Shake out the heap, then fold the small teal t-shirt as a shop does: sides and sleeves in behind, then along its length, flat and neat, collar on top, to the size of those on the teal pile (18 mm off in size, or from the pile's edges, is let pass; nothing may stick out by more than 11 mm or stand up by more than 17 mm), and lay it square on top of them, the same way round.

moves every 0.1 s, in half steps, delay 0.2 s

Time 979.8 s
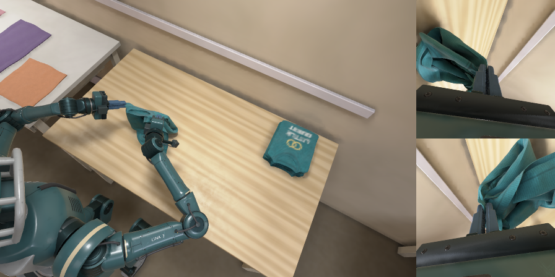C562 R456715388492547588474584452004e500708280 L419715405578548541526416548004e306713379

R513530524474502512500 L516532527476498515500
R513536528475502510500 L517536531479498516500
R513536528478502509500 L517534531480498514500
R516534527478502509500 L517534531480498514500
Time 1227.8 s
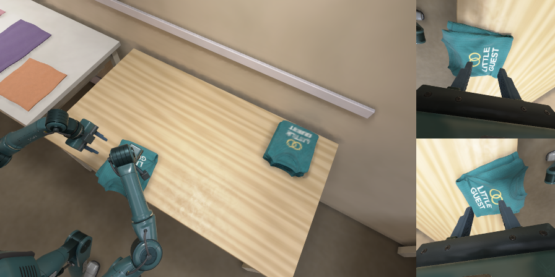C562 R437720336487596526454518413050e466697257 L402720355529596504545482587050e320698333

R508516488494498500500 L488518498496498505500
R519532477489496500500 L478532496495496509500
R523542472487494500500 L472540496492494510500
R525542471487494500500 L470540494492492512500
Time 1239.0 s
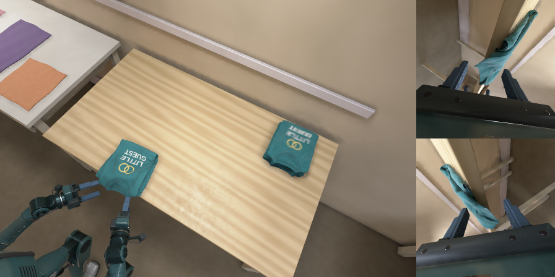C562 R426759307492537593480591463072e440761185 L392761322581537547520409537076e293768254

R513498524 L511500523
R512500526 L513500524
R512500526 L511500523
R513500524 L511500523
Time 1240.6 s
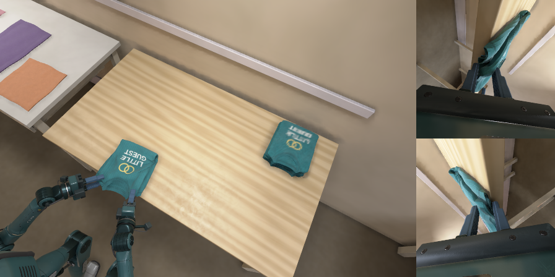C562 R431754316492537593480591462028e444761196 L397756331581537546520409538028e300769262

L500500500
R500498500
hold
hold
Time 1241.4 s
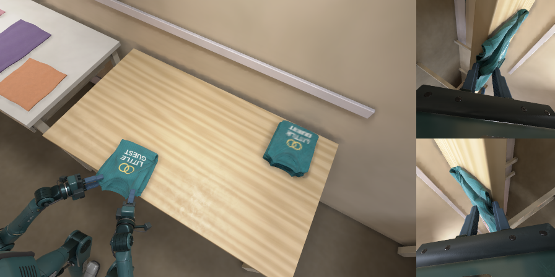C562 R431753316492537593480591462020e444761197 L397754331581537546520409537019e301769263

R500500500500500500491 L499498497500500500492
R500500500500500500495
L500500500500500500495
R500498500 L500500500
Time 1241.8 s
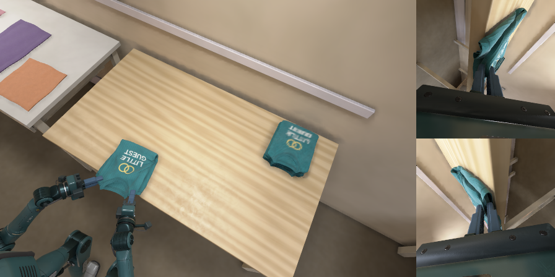C562 R431753317492537593480591462008e444761197 L397753330581537546520409537006e301769263

hold
hold
hold
hold
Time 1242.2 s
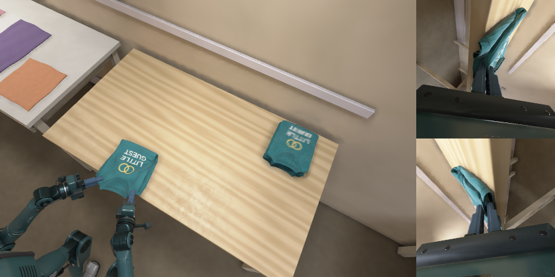C562 R431753317492537593480591462007e444761197 L397753330581537546520409537004e301769263

hold
R501492503 L501490503
R501482503 L500482506
R502478505 L499478508
R502478505 L499478508
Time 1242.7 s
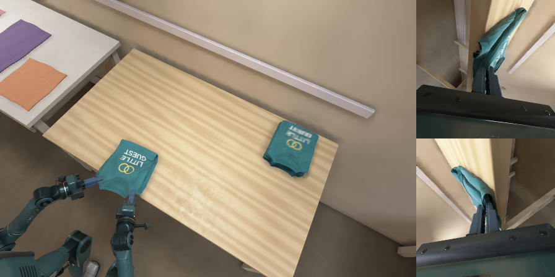C562 R431752317492537593480591462005e445761198 L397752331581537546520409537004e302769264

R502478505 L502478507
R502480505e511494512 L502480507
R501488503e508496507 L501486504
Re504498501
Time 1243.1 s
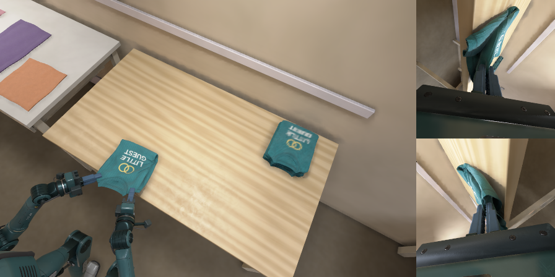C562 R431747318492537593480590462005e446760201 L397748332581537546520409538004e304768267

hold
L500500500
R500500500
hold
R499502497
R496508494 L498504499
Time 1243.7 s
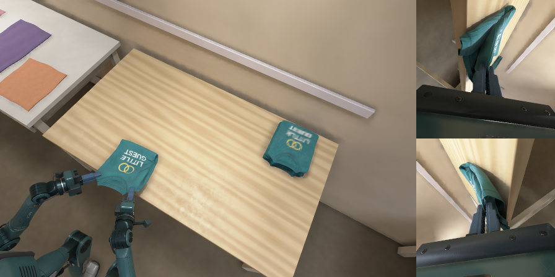C562 R432746318492537593480590462005e447760201 L397746333581537546520409537004e304768268

R494512492
R493512491 L499504497
R493512491 L497506497
R493512491 L497506497
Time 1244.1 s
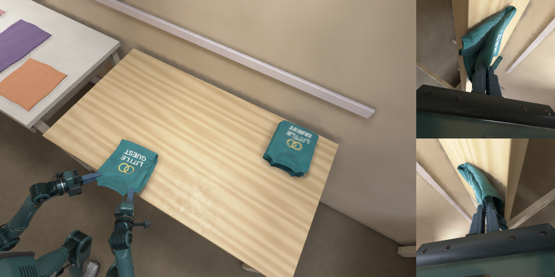C562 R431748317492537593480591462005e445760199 L397747333581537546520409537004e304768267

R493512489 L498504499
R493512489 L498504499
R494512492 L499504497
R493512491 L497504497
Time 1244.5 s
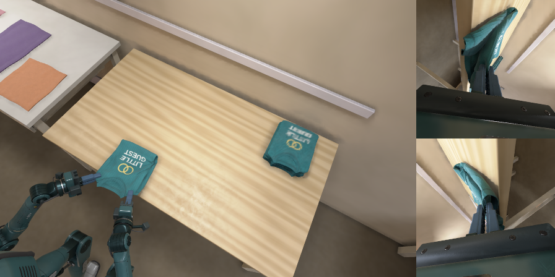C562 R429750315492537593480591462005e444761196 L396748332581537546520409537004e303768266

R492512493 L496504499
R490508499 L490504503
R488508504 L488504504e483498507
R487506506 L487502506
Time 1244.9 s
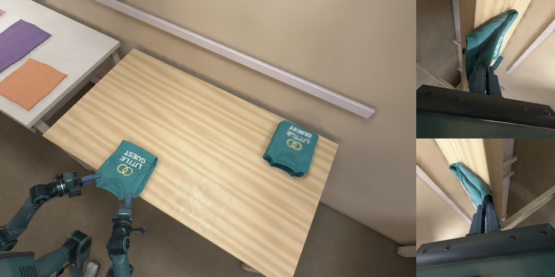C562 R428753313492537593480591462005e442762194 L395749332581537546520409537004e301768266

R488506504 L489502507
R488506504 L489504507
R490506503 L490504503
R495504502
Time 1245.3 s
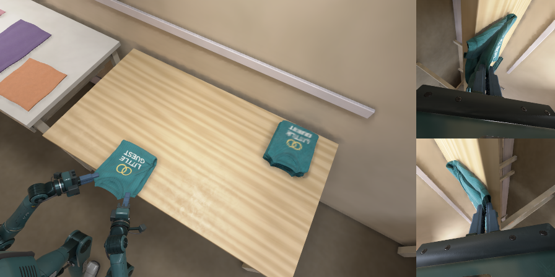C562 R425754314492537593480591462005e439763195 L393750333581537546520409537004e298768267

hold
hold
hold
R495500502e503500503 L496500505
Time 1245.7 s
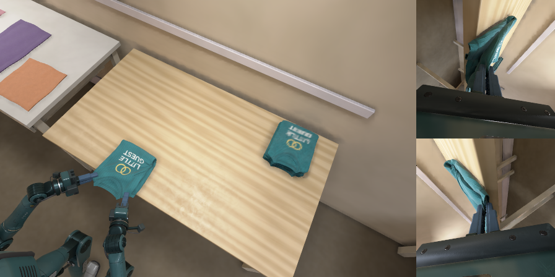C562 R424755315492537593480591462005e438763195 L392750333581537546520409537004e297768267

R489500507 L491500507
R488502511 L486500510
R486502510 L487498508
R487502508e471510509 L488500509
R488502509e461512509 L488500509
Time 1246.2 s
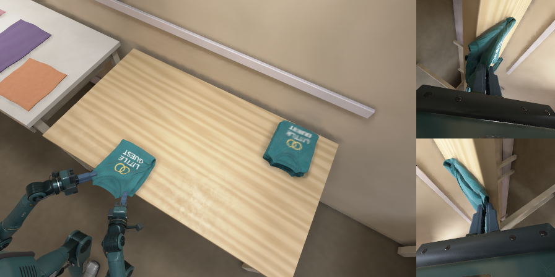C562 R422755316492537593480591463005e437764198 L390750335581537547520409537004e295767268

Re473508505
R497502501
hold
hold
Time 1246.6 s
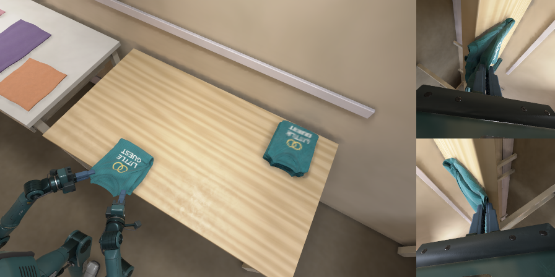C562 R420755317492537593480591463005e431766199 L388750336581537546520409537004e294767268

R501506504500500500519
R504512508500500500540
R504516508500500500539
R502514505
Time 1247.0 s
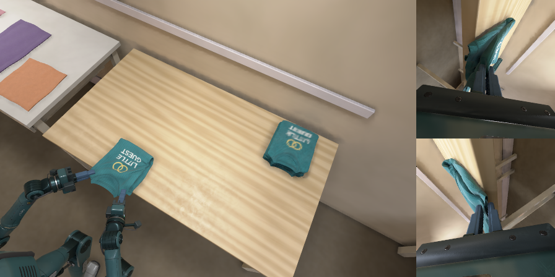C562 R420756318492537593480591463020e431766199 L388750336581537546520409538004e294767268

R501516503
R502514501
R495510485
R488506468e478504467
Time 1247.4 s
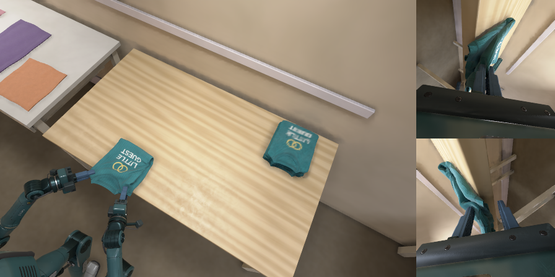C562 R421759319492536593480591463050e431766198 L388750336581537546520409537004e294767268

R485502459e463504459
R486502457e460502458
R485502459e460500458
R485502463e465498462
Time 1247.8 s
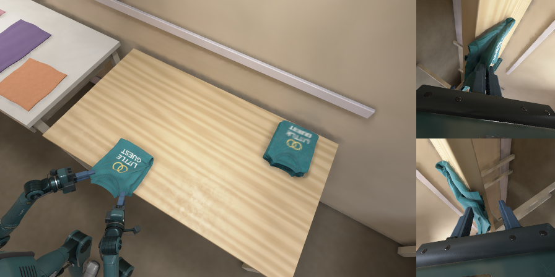C562 R418760311492537593480591463050e424767190 L388750336581537546520409537004e294767268

R491500478e479498476
R496500492e493500491
Re498500499
hold
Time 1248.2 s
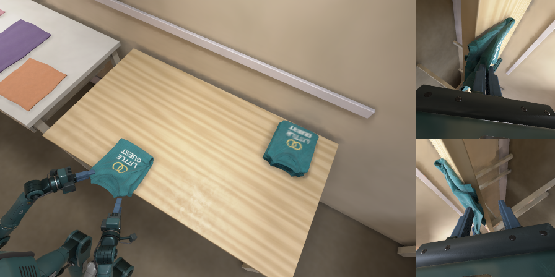C562 R416760306493536593480591463050e420766185 L388750336581537546520409537004e294767268

hold
L504502499 B500501500
L509502499 B499504500
L516500497 B498507500
R500500500 L520498497 B497510501
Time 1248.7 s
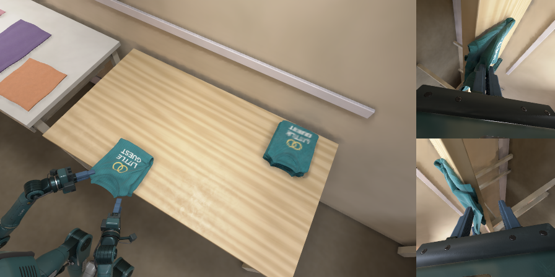C562 R416760306492536593480591463050e419766185 L388750336581537546520409538004e294767268

L525500496 B496512501
L527500495 B496513501
L530500494 B496514501
L530500494 B495514501
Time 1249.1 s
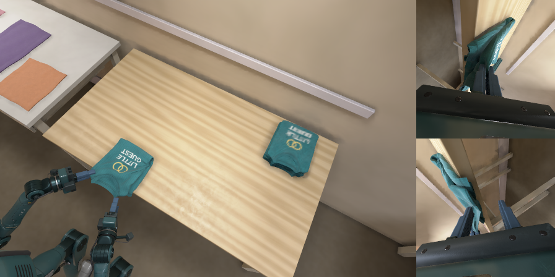C562 R411760307492536593480591463050e414766186 L388750336580537547520409538004e294768269

L527500495 B495513501
L525500494e517500506 B496512500
L525500496e515500505 B497510500
L518500498e514500503 B497509500
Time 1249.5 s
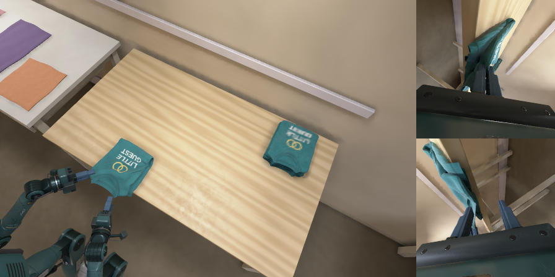C562 R405760308492536593480591463050e408766187 L388750336580537547520409538004e294768270

L512500496500502500500e511500500 B498506501
L505500498
hold
hold
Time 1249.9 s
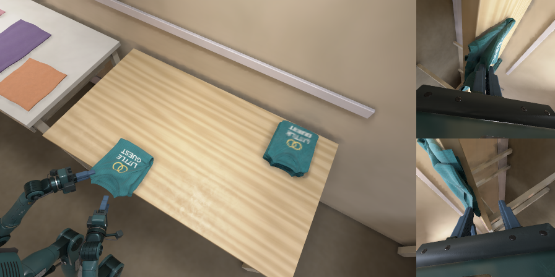C562 R401760309492536593481591463050e405766188 L388750336581537546520409537004e293768271

hold
R497500503500500500474
R485502518504496499500 L501492503499508496500
R473504535511490498500e484506522 L503484503499516491500
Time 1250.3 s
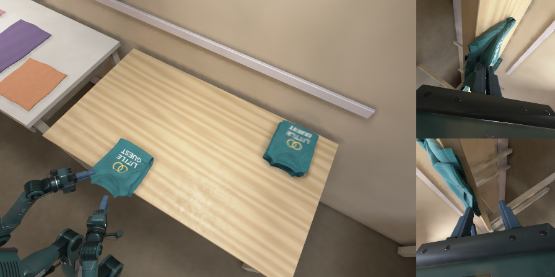C562 R402760309492536593480591463050e405766188 L388750336581537546520409537004e293768271

R468504542513488498500e475508527 L502482505499518491500
R466504541513488498500e477508530 L502482505499520491500
R466504541513488498500e483508530 L504482506499520491500
R466504543514488496500e487506531 L502482505499520491500
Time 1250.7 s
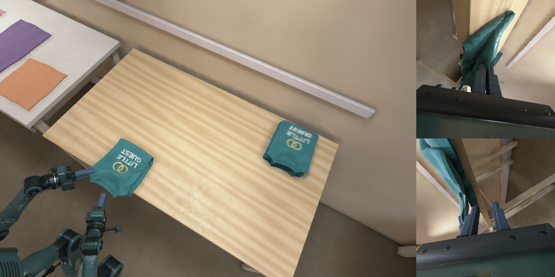C562 R396761316486530595484593468024e401768194 L389747337587533537519409536004e288766278

R466504543514488496500e492504533 L503480503500520489500
R470504538511490498500 L501482504501518492500
R483502524507494498500 L501488504500510494500
L500496500501504498500
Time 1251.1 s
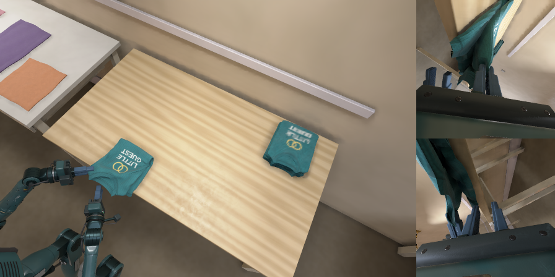C562 R389762325479521596488597477024e400769201 L389743338593526524518408534004e284763286

L501500498
L500500500500500500500
R500502500
hold
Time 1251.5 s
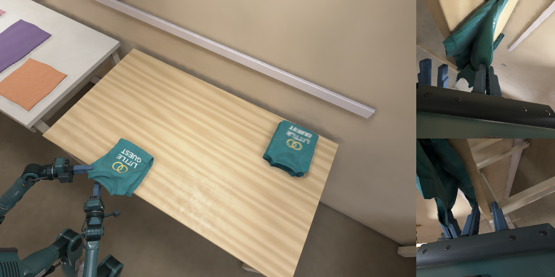C562 R388762327478519596489597478024e401769202 L389742338595525521517407533004e284763287

hold
R499496504500500500518
R497492508
R498490512
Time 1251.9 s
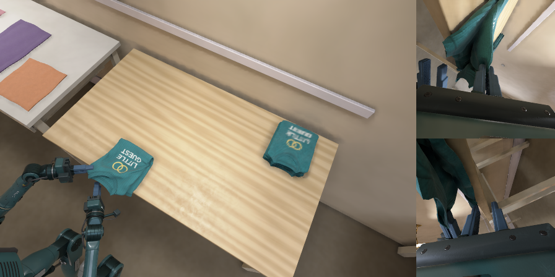C562 R388762327478519596489597478027e400769202 L389742338595525521517407533004e284763287

R499492510
R499492510
R499492510
R497494516
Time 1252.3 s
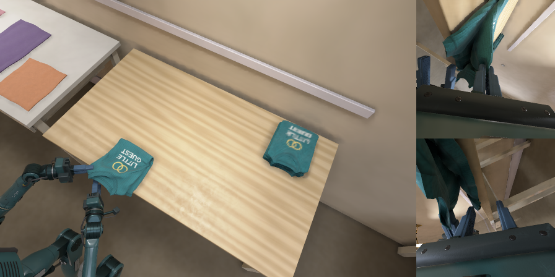C562 R387760329478519596489597478042e399769204 L389742338595525521517407533004e284763287

R497496520
R496496522
R497496520500500500486
R498494512
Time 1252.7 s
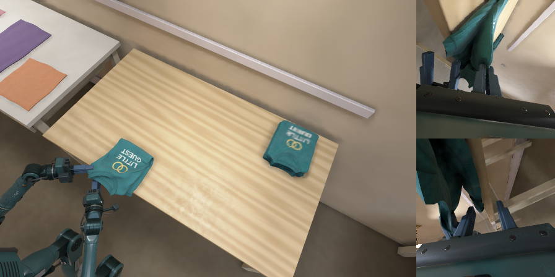C562 R387759333478519596489597478042e398769209 L389742338595525521517407533004e284763287

R499490504
R499486497
R499486497502500501494
R499490497
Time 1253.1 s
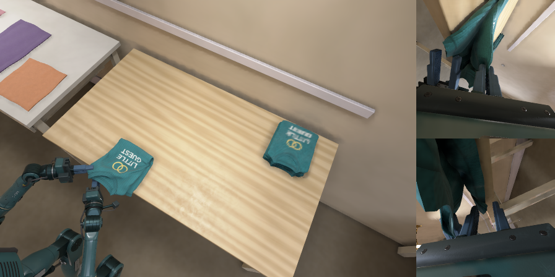C562 R386757335478519596489597478028e397769211 L389742338595525521517407533004e284763287

R500492500
R500490500
R500490500
R500494500
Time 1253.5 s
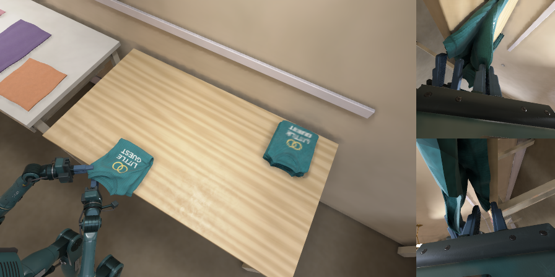C562 R386755334478518596489597479022e397769211 L389742338595525521517407533004e284763287

hold
hold
R501496503500500500496
R501494504500500500494
R502496505
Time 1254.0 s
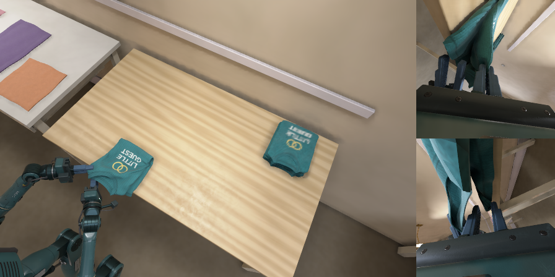C562 R386754334478518596489597479022e396769212 L389742338595525521517407533004e284763287

R502498505
R502500507
R502500507
R502500507
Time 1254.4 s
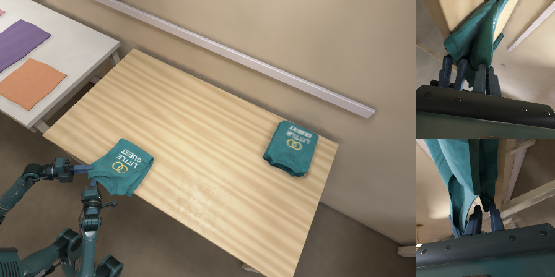C562 R387754336478518596489597479016e397769213 L389742338595525521517407533004e284763287

R502500507
hold
hold
hold
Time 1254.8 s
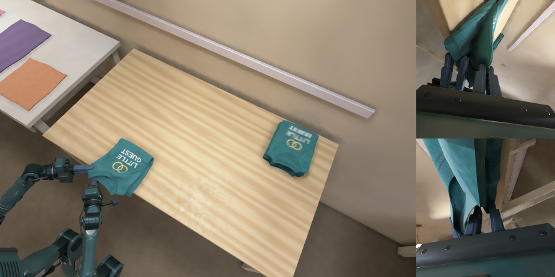C562 R387754337478518596489597479016e397769214 L389742338595525521517407533004e284763287

R500502500500500500492
R501504498500500500492e509500499
R501504498498500499494
R500500500
hold
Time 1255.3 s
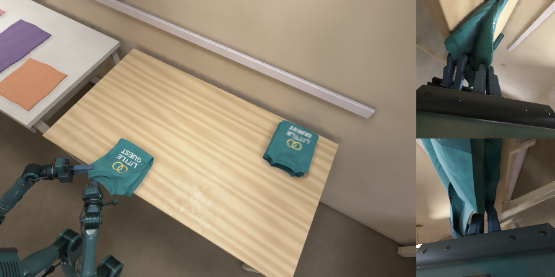C562 R387754337478518596489597479006e398769214 L389742338595525521517407533004e284763287

R500498500500500500495
hold
hold
hold
